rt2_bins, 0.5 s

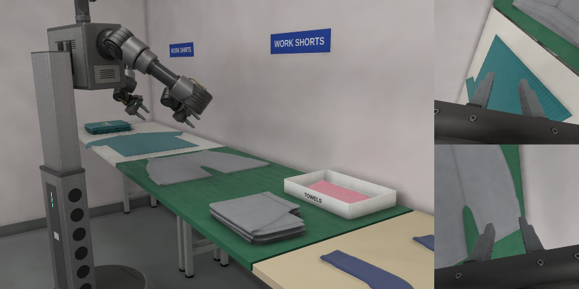R 491 -215 247, 74 1 -67, 67 -9 74, 40. L 491 215 248, 74 0 -67, -67 -9 -74, 40. Base. Camera -839 -1725 566, 68 70 -21, 71 -70 -3

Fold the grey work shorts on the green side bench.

0 128 129 128 128 128 128 163 128 128 128 128 128 128 162 140 127 94
